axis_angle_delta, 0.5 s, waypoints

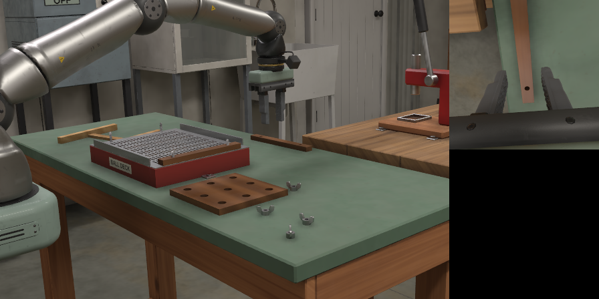R 748 28 66, 0 0 -100, -100 -2 0, 40. Base. Camera -276 -1129 369, 58 78 -24, 79 -61 -5

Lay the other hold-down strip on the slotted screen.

position: 0.0 0.0 -5.1; rotation: 0.11 -0.63 0.77 0.1
base: 0.0 0.0 0.0
